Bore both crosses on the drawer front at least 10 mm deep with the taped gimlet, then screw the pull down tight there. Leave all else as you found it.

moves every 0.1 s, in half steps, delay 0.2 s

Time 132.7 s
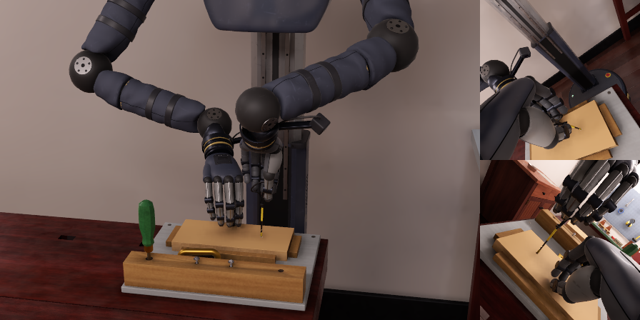C521 R494654570506592462514461409001t515539624i521555625m504555625r488556622l473558610e414597640 L510634557498600506489505401014t515468624i521439625m504440626r488439621l473438610e565570574

Lt500496500i500505500m500506500r500504500l500506500
L501504498500496500500t500496500i500506500m500501499r500504500
L499506502501468498500t500495500r500504500
L499506506500426496500t500495500r500504500
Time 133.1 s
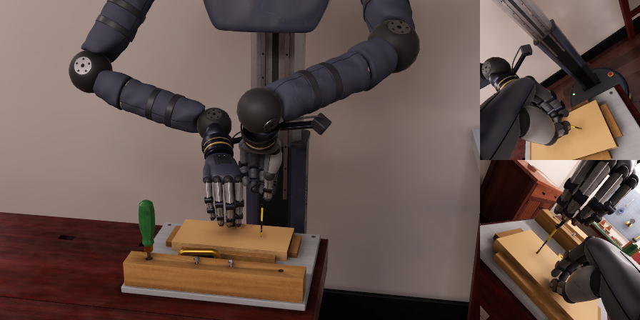C521 R493654570506592462514461409001t515539624i521555625m504555625r488556622l473558610e414597640 L510634558498600506492505400003t515464624i521445626m504445627r487444621l472445610e566571574

L500504509501398494500i500503499m500501499r500501500l500501500e594526524
L497500510501390494500t502487495i499509496m500505498r501503499l500504500e602522531
Rt499482503 L495498509500390496500t504472486i498517492m500509496r501506498e601520537
L491498509500390496500t507460474i498524487m501513494r501508497e597518544
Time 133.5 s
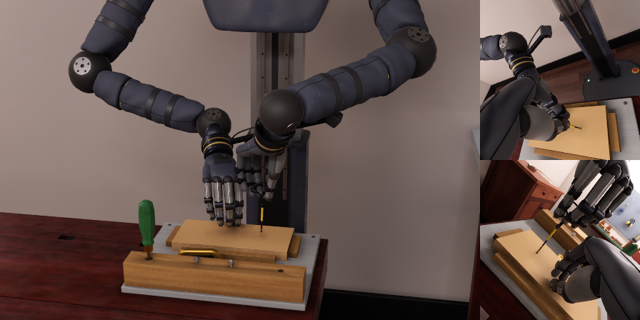C521 R493654570506592462514461409001t516539624i521555625m504555625r488556622l473558610e415597640 L509635559499600505537505407000t515461625i521449626m504445625r487446622l472447610e578575577

L489498508502390496500t507462476e584512542
L486496504501394498500r501504498e567516544
L485496503499400497500t507474485i497519491m500509495r500501500e539542558
L484496500499402497500t507476487i498517492m500508496e510574577
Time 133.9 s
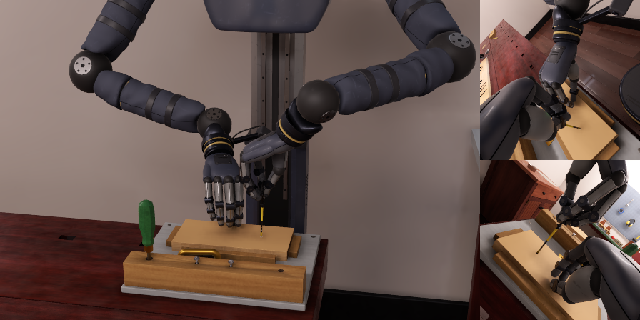C521 R493654570506592462514461409001t515539624i521555625m504555625r488556622l473558610e414597640 L508635561500600505593502464000t513453621i521452625m504448625r488452620l472451610e597578585

L486496497500398496500t507471483i497520490m500510495e489576574
L488498493500394496500t508467479i497522488m501510494r501503498e470568563
L487498491500392496500r501504498
L490498490498390495500t509468479m502512494r501504498
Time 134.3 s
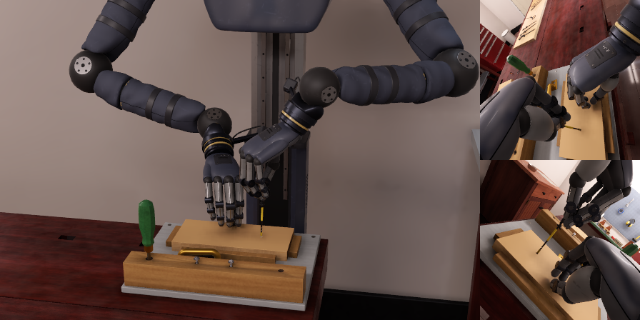C521 R493654570506592462514461409001t515539624i521555625m504555625r488556622l473558610e414597640 L505635561499600504593499536000t512453622i521452625m503448625r488451621l472451610e601591599

L493498492498402495500t506478489i498512494m502508497r500502499
L496500495499446497500t502495498i500502499m501502499r500501500
L498498499499490497500t500502501i500498501m500499500r500498500l500499500
L502496501501510498500t500503500i499498500m499498499r500498500l500497500
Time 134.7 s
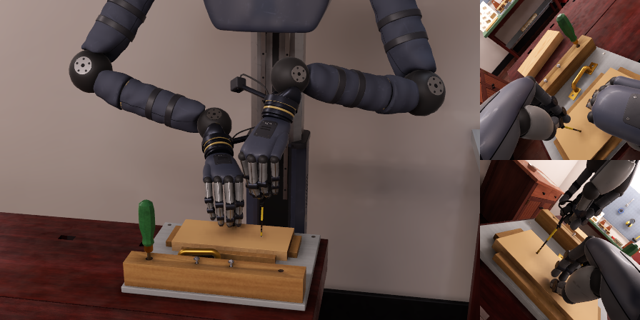C521 R493654570506592462514461409001t515539624i521555625m504555625r488556622l473558610e415597640 L503634560498600503542498591000t512450621i521455624m502448625r488452620l472451610e588603610

L504488502501518498500t500504500i500498500m500497499r500496500l500496500
L504476502500530500500t501506500i500494500m500495499r500493500l499494500
L502464501500540500500t503517502i501483501m500489499r500486500l500484500
L504456502500546500500t504527504i501477502m500481499r500484500l499477500
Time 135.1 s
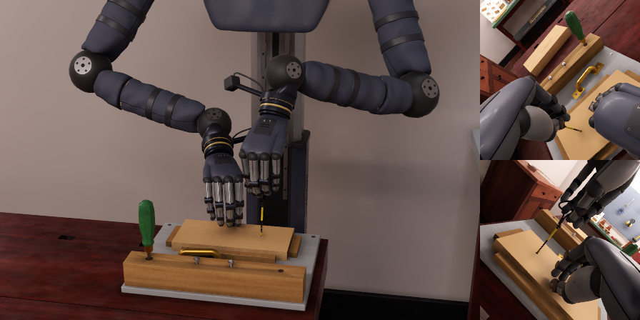C521 R493654570506592462514461409001t515539624i521555625m504555625r488556622l473558610e414597640 L503633560499600503542498591000t510454621i521453624m502444625r488449621l472449610e587603610

L505458503501556503500t503510503i500491501m502495501r500494501l501492500
L507476504501580503500t502507501i499493500m502498500r500494501l501494499
L510494503499600502500t501500500m502503500
L512502500499608502500t501502500m501500500
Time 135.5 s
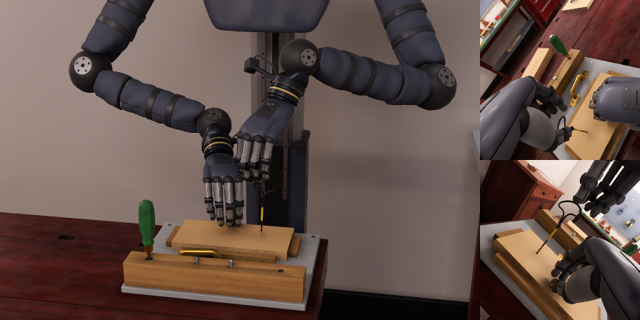C521 R493654570506592462514461409001t515539624i521555625m504555625r488556622l473558610e415597640 L504624561499600503571499571029t513475624i522433626m502428625r488434621l472429610e595597603

L512502500499610502500l500499500
L511502497499610502500
L510502494499612502500
L508500493499616502500
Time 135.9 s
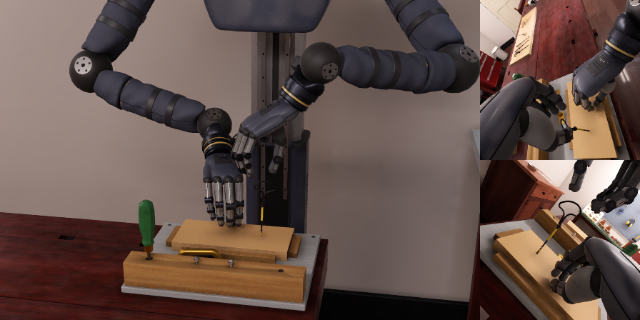C521 R494654570506592462514461409001t515539624i521555625m504555625r488556622l473558610e415597640 L507623561501600501600499501029t515475624i521431625m504431625r488431622l473428609e600585593

L509500491500614500500
L506500494501580498500
L502502496501534498500
Rt499483503 L501502498
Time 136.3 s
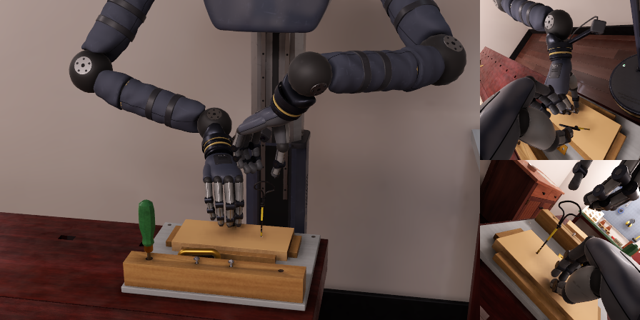C521 R493654570506592462514461409001t515539624i521555625m504555625r488556622l473558610e415597640 L509623560500600499567500426029t515475625i521431625m504431625r488431622l473428609e588578582

hold
hold
hold
Rt500484503 L507504495504524502500
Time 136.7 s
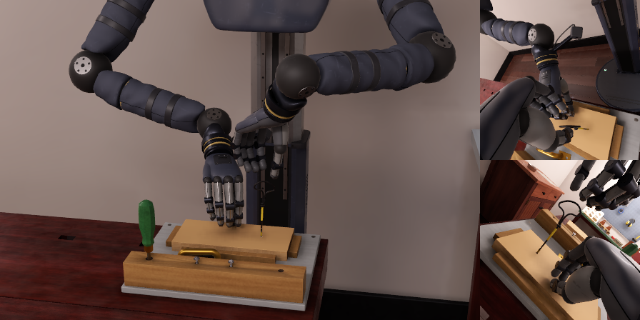C521 R493654570506592462514461409001t515539624i521555625m504555625r488556622l473558610e415597640 L509623560500600500556500417029t515475625i521431625m504431625r488431622l473428609e584577580

L516510491507548504500
L513524489508558507500
L503536490508556507500t500495500i500504500m500504500r500505500l500504500
Rt500485504 L498542495505536503500t500494500i500505500m500505500l500505500
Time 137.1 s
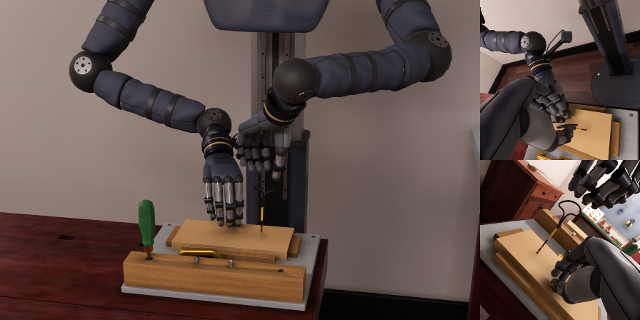C521 R493654570506592462514461409001t515539624i521555625m504555625r488556622l473558610e415597640 L511624559499600502540502409029t515475625i521431625m504431625r488431622l473428609e581576578

L498538499m500505500r500505500l500505500
L500528500t500495500i500505500m500505500r500506500l500505500
L501518498t500495500i500505500m500505500r500505500l500505500
Rt499484503 L501508498500498500500t500495500i500505500m500505500r500506500l500505500
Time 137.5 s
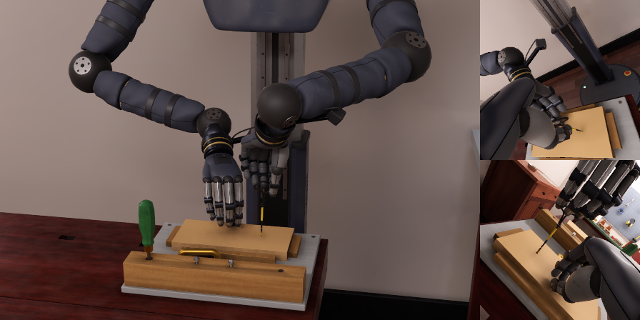C521 R493654570506592462514461409000t516540624i521555625m504555625r488556622l473558610e415597640 L511632559497600507514507401020t515470625i521435625m504435625r488436622l472433609e573577577

L498504499500496500500t500495500i500505500m500506500r500506500l500505500
L498500499500494500500t500495500i500505500m500506500r500506500l500505500
Rt499483502 L500500500500494500500t500495500i500505500m500506500r500506500l500505500
L501504498500496500500t500495500i500505500m500506500l500505500
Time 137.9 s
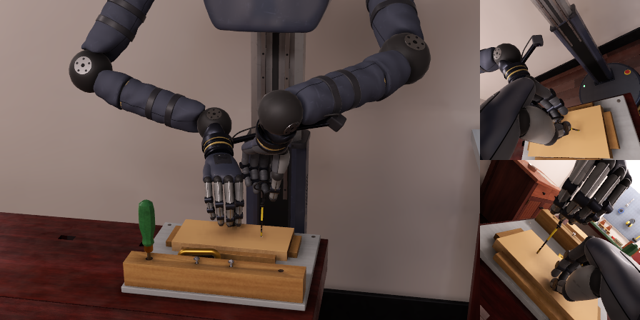C521 R493654570506592462514461409000t515540624i521555625m504555625r488556622l473558610e414597641 L511634559497600506516507401008t515464625i521441625m504441626r488443622l472439609e572577578

L500506500500488500500i500504500m500502500r500503500l500506500
L496506507500450496500t502484494i500507497m500504497r500503500e547512514
L493504512501408494500t504470484i499515492m500508494
Rt498483504 L491502513503388495500t506460474i498520488m501512492
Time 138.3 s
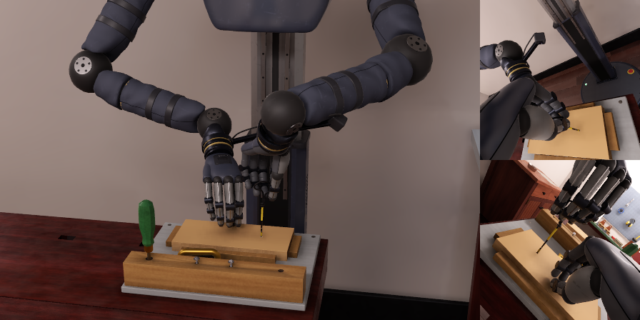C521 R493654570506592462514461409001t515540623i521555625m504555625r488556622l473558610e415597640 L511635559497600506522507403000t515460625i521447626m504447626r488449622l472446609e574578579

L489500512503384495500t506464476i498520489m501511494
L484498507503386495500t507467478m501512494r500501500l500502500
L479498505503388495500t506471482i497519490m500511495e556536565
L478498502503390495500t505478488i499516493m500509496e524558577
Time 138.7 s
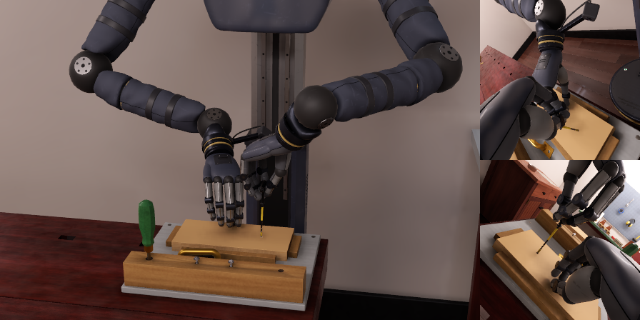C521 R494654570506592462514461409001t514539624i521555625m504555625r488556622l473558610e414597640 L509635562498600505583505444000t514451621i522448625m505447624r488451622l472448609e592584588

Rt500483503 L480498498501392494500i498515493e502560574
L482498495501392494500t505474485i497517492m499509495e482556566
L482500490500390496500t506470481i497519490m500510494e456558563
L483500486501388494500t508468479i501523489m501511494
